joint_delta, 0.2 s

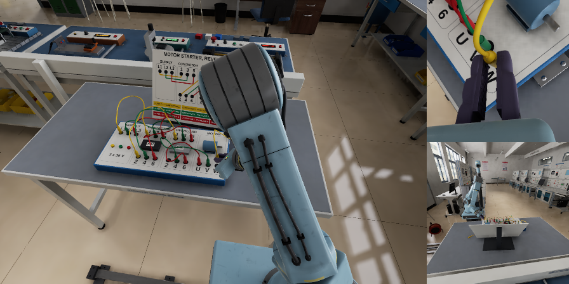R joints -49 38 -39 143 104 78 0, 434 230 900, 39 70 -60, 87 -50 -1, 10. Torso joints 496. Base. Head 8 50. Camera 16 195 1479, 64 9 -77, 14 -99 0

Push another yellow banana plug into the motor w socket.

R503513505501510513479490 B500500500
